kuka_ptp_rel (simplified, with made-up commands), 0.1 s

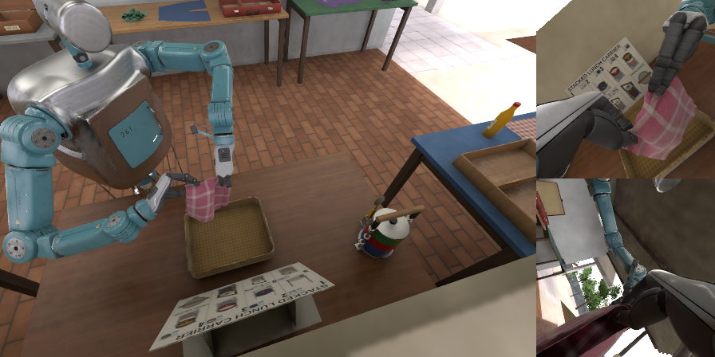R joints 11 45 -12 118 -49 33 78, 459 -141 1067, 64 66 -40, -10 59 80, 0, tips 16 36 125, 21 50 125, 8 48 126. L joints 105 8 -101 75 98 -48 13, 527 -82 1034, -10 -1 -99, -56 83 5, 0, tips 15 -35 126, 21 -49 125, 3 -50 127. Torso joints 325. Base. Camera 824 -481 1664, -21 58 -79, 94 35 1

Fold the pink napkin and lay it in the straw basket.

R: PTP_REL {A1 0.01, A2 1.30, A3 -1.03, A4 0.52, A5 0.08, A6 -3.75, A7 3.38}
L: PTP_REL {A1 0.70, A2 -0.01, A3 -1.33, A4 1.36, A5 -4.49, A6 2.72, A7 5.13}
